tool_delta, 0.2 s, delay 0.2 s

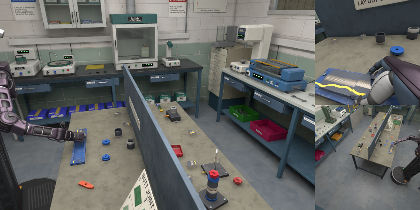R -529 778 1249, -24 68 69, 97 10 24, 32, tips 12 8 105, 12 69 105, 5 38 53, -9 36 47, -18 35 42. Base. Camera 812, 0 40 92, 100 1 0

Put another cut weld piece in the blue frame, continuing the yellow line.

R499502503497499497485t502520498i502481497m500500500r500500500l500500500 B500500500
